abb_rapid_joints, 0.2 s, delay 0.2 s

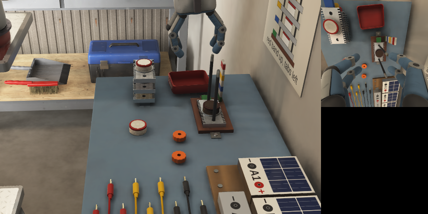R joints 17 32 103 3 39 -19, 788 -159 1026, 10 0 -99, 99 0 10, 66, tips 18 -41 146, 18 41 146, -18 41 146, -18 -41 146. Torso joints 500. Camera 630 -1082 1455, 7 84 -54, 100 -7 1
MoveAbsJ [16.7,32.3,103.4,2.7,38.6,-18.5], vmax, fine, tool0;
g_MoveTo 66.3;
Set_thumb [18.0,-41.1,146.0];
Set_index [18.4,41.2,146.3];
Set_middle [-18.4,41.0,146.3];
Set_ring [-18.4,-40.8,146.4];
Set_torso [499.6];

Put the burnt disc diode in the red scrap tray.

MoveAbsJ [18.6,38.1,96.1,3.8,38.3,-21.3], vmax, fine, tool0;
g_MoveTo 66.6;
Set_thumb [18.0,-41.8,146.0];
Set_index [18.4,41.1,146.4];
Set_middle [-18.4,41.7,146.2];
